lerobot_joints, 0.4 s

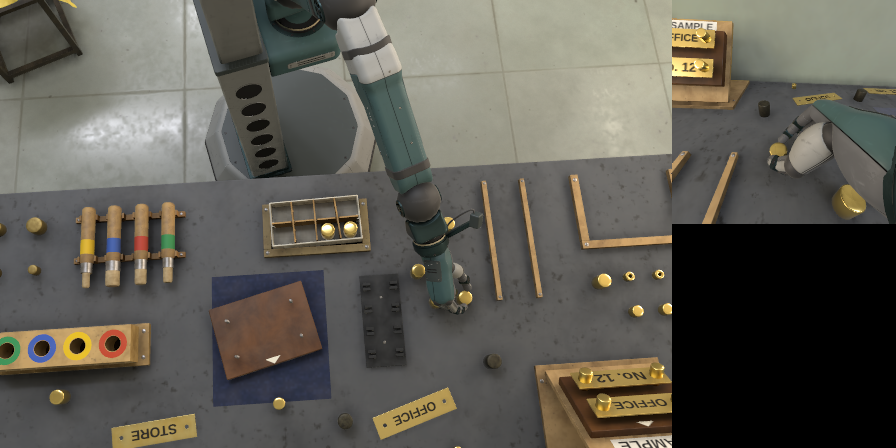R joints 84 39 83 7 53, 177 -730 36, 52 -33 -79, -54 -84 0, 12, tips 15 28 124, 15 66 125, 7 43 71. Torso joints 477. Base. Camera -124 -823 1207, 9 25 -96, 95 -31 1
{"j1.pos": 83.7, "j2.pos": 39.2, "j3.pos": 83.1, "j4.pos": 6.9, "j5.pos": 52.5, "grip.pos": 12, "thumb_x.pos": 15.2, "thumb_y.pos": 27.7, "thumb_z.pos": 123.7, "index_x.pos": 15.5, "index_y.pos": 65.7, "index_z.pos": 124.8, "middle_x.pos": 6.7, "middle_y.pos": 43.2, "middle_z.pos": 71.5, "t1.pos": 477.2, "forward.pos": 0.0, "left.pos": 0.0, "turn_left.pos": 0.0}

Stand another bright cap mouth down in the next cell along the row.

{"j1.pos": 84.7, "j2.pos": 34.1, "j3.pos": 85.3, "j4.pos": 9.7, "j5.pos": 52.5, "grip.pos": 0, "thumb_x.pos": 15.4, "thumb_y.pos": 32.3, "thumb_z.pos": 122.5, "index_x.pos": 16.2, "index_y.pos": 60.7, "index_z.pos": 123.7, "middle_x.pos": 6.7, "middle_y.pos": 43.2, "middle_z.pos": 68.5, "t1.pos": 477.3, "forward.pos": 0.0, "left.pos": 0.0, "turn_left.pos": 0.0}
